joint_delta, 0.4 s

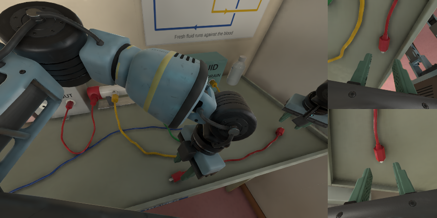R joints 111 69 -85 107 71 -88 76, 518 -432 77, 26 -21 -94, 61 79 -1, 39. L joints 133 -3 -104 103 -62 87 34, 308 -27 79, -15 30 -94, -91 -42 1, 39. Torso joints 436. Base. Head 6 45. Camera 178 9 440, 70 8 -71, 11 -99 0

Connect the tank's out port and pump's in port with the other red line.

R477493494496480510548500 L481499479491501478548500 B500500500 E500500
